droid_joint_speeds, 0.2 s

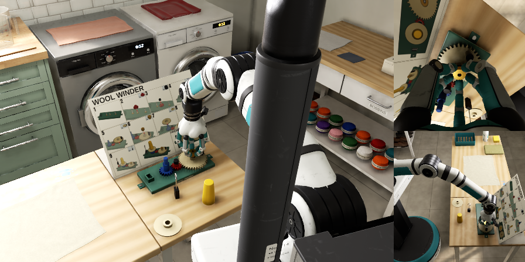R joints -4 68 61 0 51 -167, 741 50 68, 0 0 -100, -99 16 0, 25, tips 0 -20 146, 19 -6 146, 12 17 146, -12 17 147, -20 -6 146. Torso joints 759. Base. Camera -313 341 960, 77 -23 -59, -28 -96 0

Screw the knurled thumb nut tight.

[0.00, 0.01, -0.02, 0.00, 0.01, 0.65, 0.94, 0.000, 0.018, -0.010, -0.021, 0.009, -0.015, -0.017, -0.016, -0.015, 0.017, -0.025, -0.014, 0.025, 0.009, -0.014, 0.000, 0.000, 0.000, 0.00]
